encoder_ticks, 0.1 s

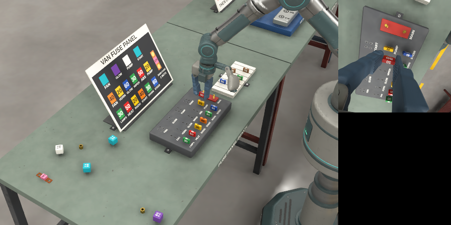R joints -3 41 98 -1 41 -69, 604 27 118, 0 -1 -100, -95 30 0, 27. Torso joints 240. Base. Camera 385 1493 1346, 18 -72 -67, -97 -25 0
2015,2516,3163,2040,2514,1261,27,240,0,0,2048

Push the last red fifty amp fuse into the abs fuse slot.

1986,2560,3120,2046,2508,1285,0,240,0,0,2048
